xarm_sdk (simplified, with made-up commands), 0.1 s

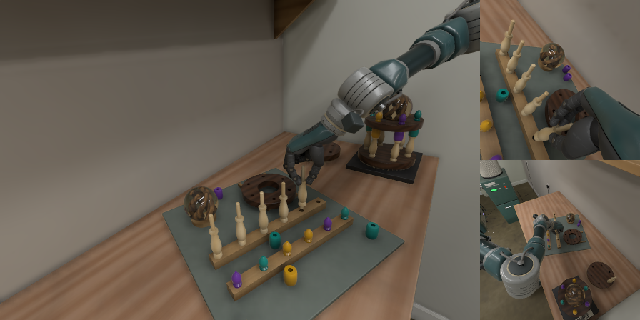R 485 -155 124, 0 -1 -100, 97 26 0, 9, tips 15 34 124, 24 55 125, 6 60 126, -10 41 59, -21 40 53. Base. Camera 300 300 421, 57 -70 -44, -80 -60 -9
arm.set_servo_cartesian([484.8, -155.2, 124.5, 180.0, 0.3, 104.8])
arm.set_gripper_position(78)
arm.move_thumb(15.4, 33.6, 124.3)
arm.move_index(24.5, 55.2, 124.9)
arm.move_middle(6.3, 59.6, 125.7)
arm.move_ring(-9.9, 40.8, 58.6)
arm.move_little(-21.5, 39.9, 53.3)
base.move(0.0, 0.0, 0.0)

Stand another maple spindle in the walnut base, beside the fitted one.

arm.set_servo_cartesian([486.9, -169.2, 145.9, 180.0, 0.3, 103.3])
arm.set_gripper_position(0)
arm.move_thumb(16.3, 47.9, 119.3)
arm.move_index(22.7, 48.7, 122.5)
arm.move_middle(6.0, 51.5, 122.4)
arm.move_ring(-10.0, 41.2, 57.2)
arm.move_little(-21.1, 40.3, 52.3)
